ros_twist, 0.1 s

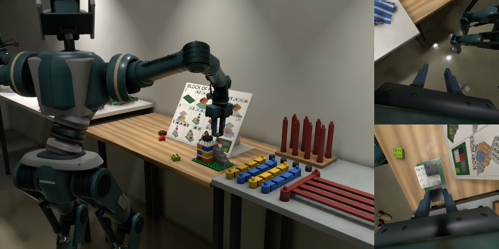R 231 -522 134, 4 7 -100, 83 -56 0, 31. L 285 501 321, 9 -33 -94, -97 -24 -1, 40. Base. Camera -1185 -809 584, 92 27 -28, 28 -96 -1

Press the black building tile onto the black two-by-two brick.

right_twist: {linear: {x: 0.088, y: 0.139, z: 0.005}, angular: {x: -0.06, y: 0.00, z: 0.05}}
right_gripper: {position: 0.000}
left_twist: {linear: {x: 0.000, y: 0.000, z: 0.000}, angular: {x: 0.00, y: 0.00, z: 0.00}}
left_gripper: {position: 0.040}
cmd_vel: {linear: {x: 0.000, y: 0.000}, angular: {z: 0.00}}
